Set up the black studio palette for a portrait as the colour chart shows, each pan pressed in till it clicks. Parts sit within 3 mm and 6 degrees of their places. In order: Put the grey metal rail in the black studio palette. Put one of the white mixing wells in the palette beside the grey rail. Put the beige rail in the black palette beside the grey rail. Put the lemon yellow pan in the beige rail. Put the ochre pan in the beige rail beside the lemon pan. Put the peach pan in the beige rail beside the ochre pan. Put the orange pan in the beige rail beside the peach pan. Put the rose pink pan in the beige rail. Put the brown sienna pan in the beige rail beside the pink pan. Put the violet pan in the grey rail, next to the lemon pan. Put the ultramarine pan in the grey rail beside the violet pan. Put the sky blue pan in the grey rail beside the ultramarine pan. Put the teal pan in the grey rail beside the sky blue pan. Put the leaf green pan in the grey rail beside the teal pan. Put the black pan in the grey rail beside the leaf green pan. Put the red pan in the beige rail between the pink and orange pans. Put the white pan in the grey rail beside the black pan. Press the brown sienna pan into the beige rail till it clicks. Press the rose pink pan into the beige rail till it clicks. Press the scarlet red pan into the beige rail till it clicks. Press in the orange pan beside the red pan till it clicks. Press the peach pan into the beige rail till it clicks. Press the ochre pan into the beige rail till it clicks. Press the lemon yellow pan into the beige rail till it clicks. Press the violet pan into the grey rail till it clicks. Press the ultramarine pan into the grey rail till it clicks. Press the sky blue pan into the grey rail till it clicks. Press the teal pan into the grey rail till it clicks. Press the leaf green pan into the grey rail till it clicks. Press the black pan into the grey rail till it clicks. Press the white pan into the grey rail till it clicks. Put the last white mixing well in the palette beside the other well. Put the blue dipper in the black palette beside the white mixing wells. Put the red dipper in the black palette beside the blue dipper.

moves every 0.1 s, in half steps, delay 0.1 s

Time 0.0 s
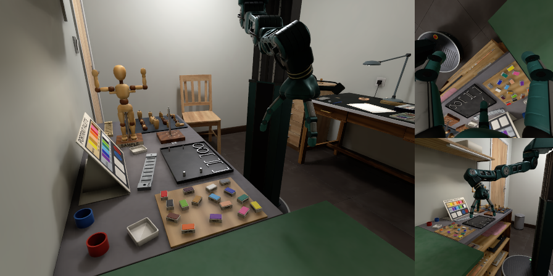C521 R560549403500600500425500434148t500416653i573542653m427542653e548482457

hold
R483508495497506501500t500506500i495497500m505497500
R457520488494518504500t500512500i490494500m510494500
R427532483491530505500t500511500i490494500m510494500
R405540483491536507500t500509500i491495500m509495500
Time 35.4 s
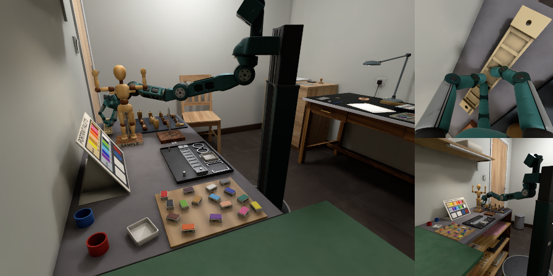C521 R359587547458589482582545535017t500496645i520511652m479512652e463545559

R500450500e500458500
R500456500e500458500
R500458500e500460500
R500460500e500462500
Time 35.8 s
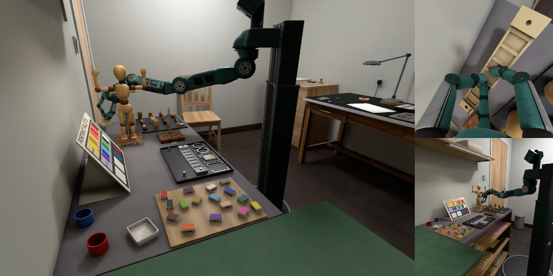C521 R359577546458589482582545535017t500496645i520511652m479512652e463537559

R500464500e500464500
R500464500e500464500
R500462500e500464500
R500462500e500466500
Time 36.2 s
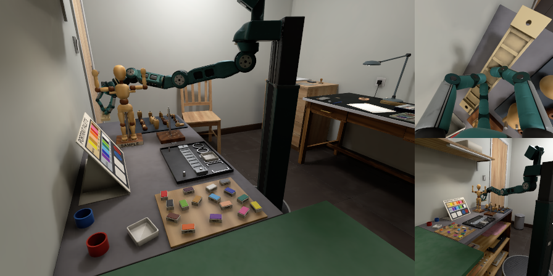C521 R359570546458589482582545535017t500496645i520511652m479512652e463529559

R502470501e502468501
R502464501e502462501
R500456500e500456500
R500454500e500458500
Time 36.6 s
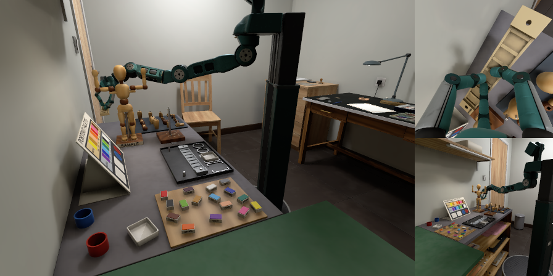C521 R359563547458589482582545535017t500496645i520511652m479512652e463524559

R500460500e500460500
R500460500e500462500
R500464500e500464500
R500466500e503464499
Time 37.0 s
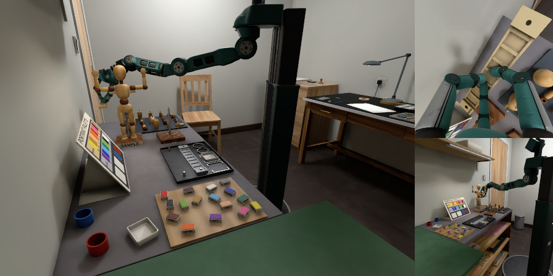C521 R359555547458589482582545535017t500496645i520511652m479512652e463515559

R500462500e500462500
R500464500e500464500
R502466501e502468501
R502464501e502464501
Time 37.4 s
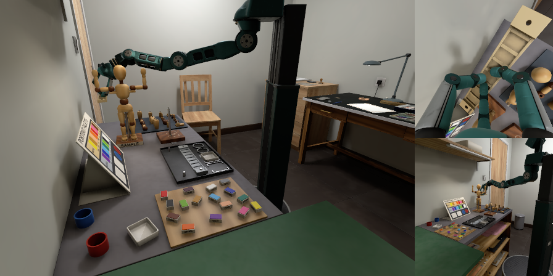C521 R359547547458589482582545535017t500496645i520511652m479512652e463506559

R500458500e500458500
R500458500e500458500
R500460500e500460500
R500462500e500462500
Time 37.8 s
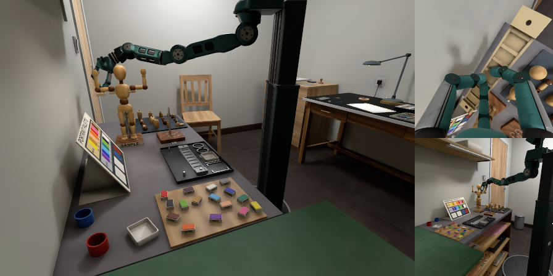C521 R359539547458589482582545535017t500496645i520511652m479512652e463498559

R500468500e500464500
R500478500e502470501
Re502482501
hold
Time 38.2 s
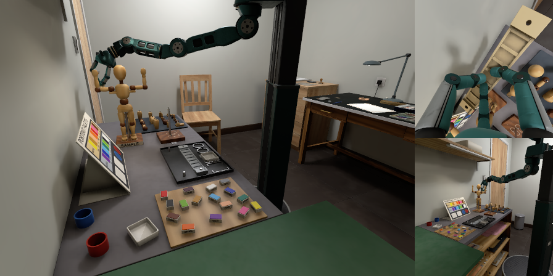C521 R359533547458589483582545535017t500496645i520511652m479512652e463492559

R500498500
R500496500
hold
hold
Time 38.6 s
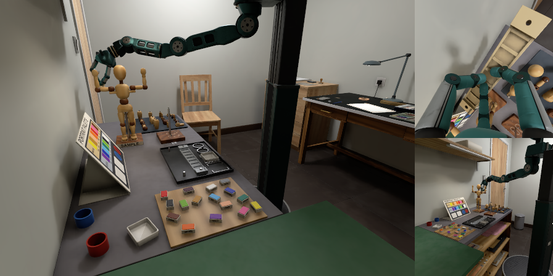C521 R358533547458589482582545535017t500496645i520511652m479512652e463492559

hold
hold
R526500505493490497500
R557500510490476493500
R585502515495464496500
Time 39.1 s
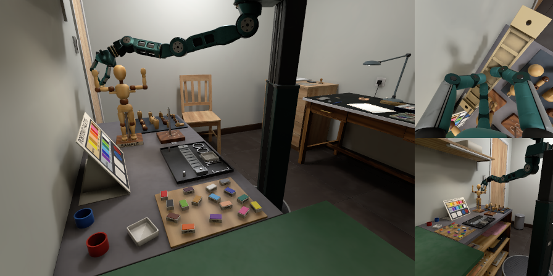C521 R362533547461589478581545537017t500496645i520511652m479512652e465499561

R602498516503456499500
R612500514509456500500
R611500511512462498500
R610502509512470497500
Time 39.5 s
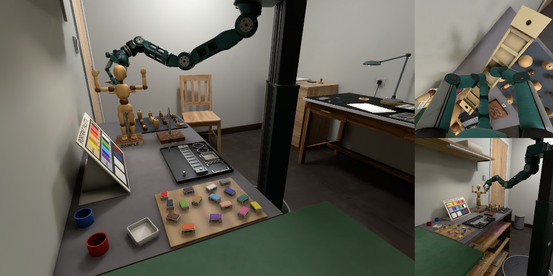C521 R382533550468590471567543560017t500496645i520511652m479512652e474515567

R610500509509480493500
R611500511505494489500
R612500509500508489500
R614500504494526493500
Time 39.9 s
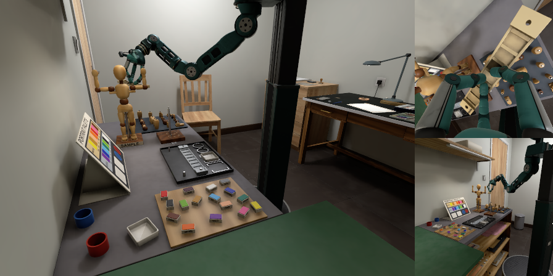C521 R405533551475593473563537569017t500496645i520511652m479512653e483527567

R613500497490538498500
R609500491489546504500
R600498487493548510500
R579496489497538512500
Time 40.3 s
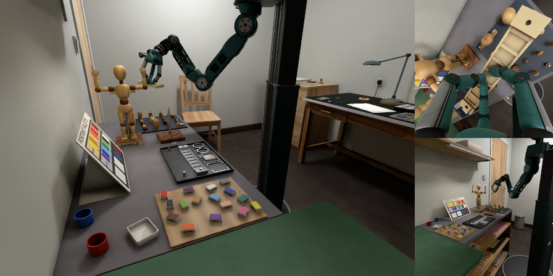C521 R426533551466591476578541547017t500496645i520511652m479512653e501542563

R553498493500526509500
R526500496503512503500
hold
R500498500
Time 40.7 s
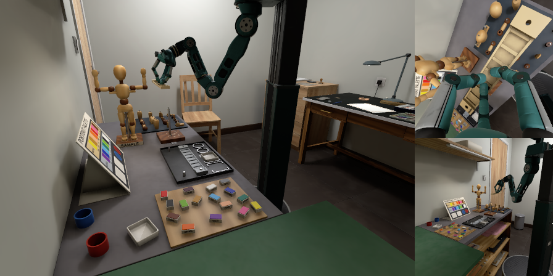C521 R436533549458589482582546535017t500496645i520511652m479512653e508546560

hold
hold
B500500498
B500500493
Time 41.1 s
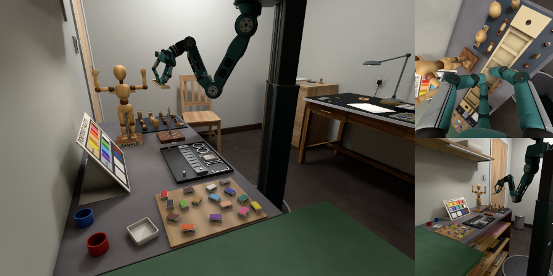C521 R436533550458589482582545535017t500496645i520511652m479512653e507546560

R500500500 B500500484
B500500474
R501500503500502500500 B500500465
B500500458
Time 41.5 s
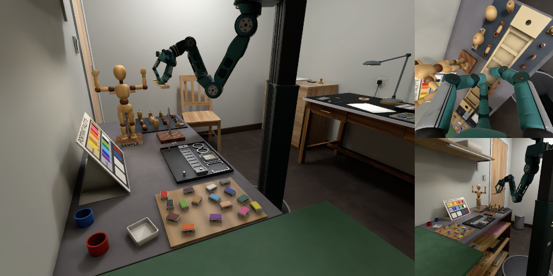C521 R435533556458589484584545531017t500496645i520511652m479512653e508546564

B500500450
B500500442
B500500435
B500500430
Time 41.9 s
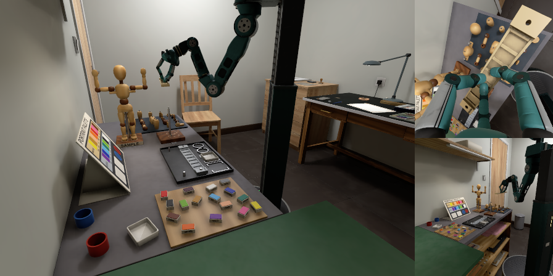C521 R437533575456589491587545517017t500496645i520511652m479512653e510546573

R501498503 B500500425
B500500420
B500500416
R500500500 B500500414
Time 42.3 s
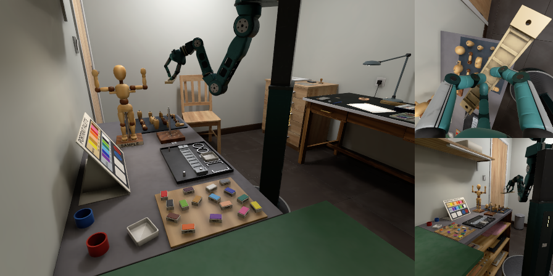C521 R444533599455589500589545501017t500496645i520511652m479512653e514546582

B500500413
B500500412
B500500413
B500500413
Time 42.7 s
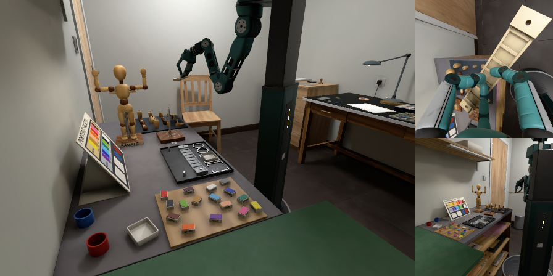C521 R461533631456589512586545476017t500496645i520511652m479512653e525546596

B500500416
B500500419
B500500424
B500500429
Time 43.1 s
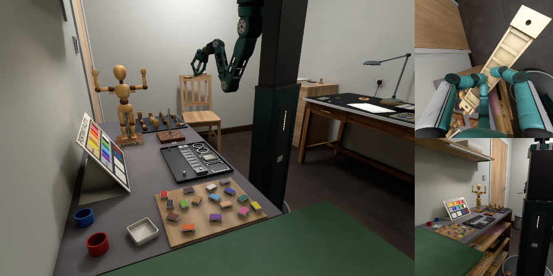C521 R483533653460589522578545457017t500496645i520511652m479512653e536546604

B500500435
B500500442
B500500449
B500500457
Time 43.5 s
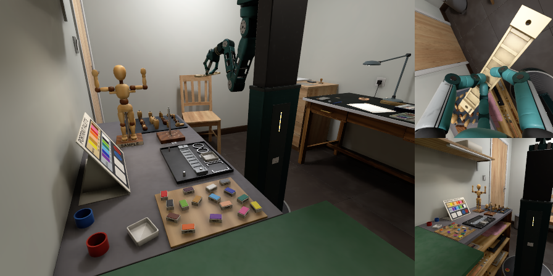C521 R502533667465589529569545443017t500496645i520511652m479512653e545546608

B500500464
R498500499 B500500473
B500500483
R496500498 B500500492
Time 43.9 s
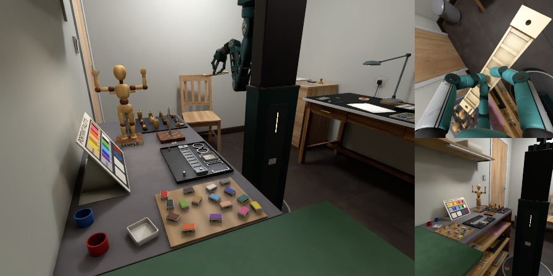C521 R513533672468589532563545437017t500496645i520511652m479512653e550546610

B496500498
B488500500
B476500501
B465500501
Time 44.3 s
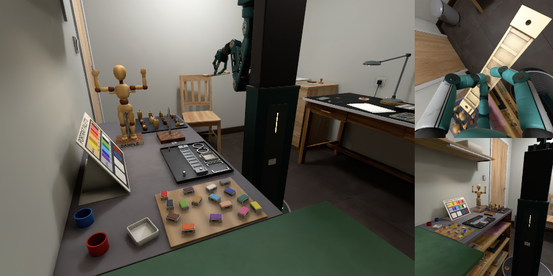C521 R514534671468589532563545436017t500496645i520511652m479512653e552546605

B455500500
B447500500
B440500500
R501498498 B435500500
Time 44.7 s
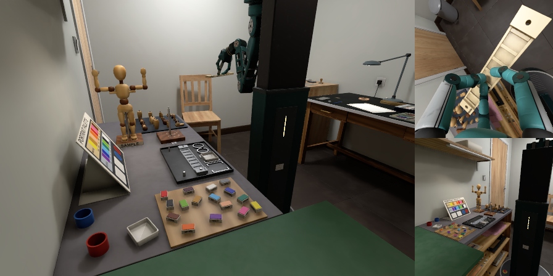C521 R521533652468589532563545437017t500496645i520511652m479512653e559546586

B430500499
B428500499
B428500499
B430500500
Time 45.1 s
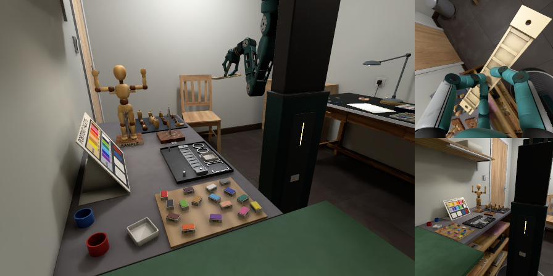C521 R532533625468589532563545436017t500496645i520511652m479512653e570546559

B433500500
B438500500
B445500500
B452500500
